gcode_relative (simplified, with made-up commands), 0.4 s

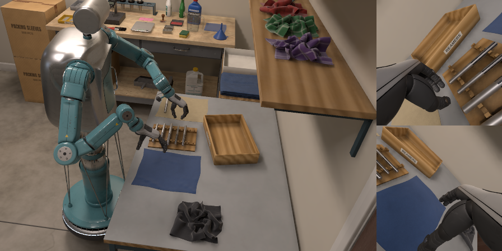R 358 -310 970, 0 0 -100, 100 0 0, 96, tips 15 -12 123, 21 106 124, 4 106 125. L 483 77 879, -1 0 -100, -100 10 1, 23, tips 16 -28 124, 21 -65 125, 4 -66 125. Base. Camera 446 -1463 1960, 5 80 -59, 100 -2 6

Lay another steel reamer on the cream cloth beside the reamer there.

T2 G91 G1 X19.8 Y-60.0 Z0.6 A0.0 B0.0 C0.0 S22.5
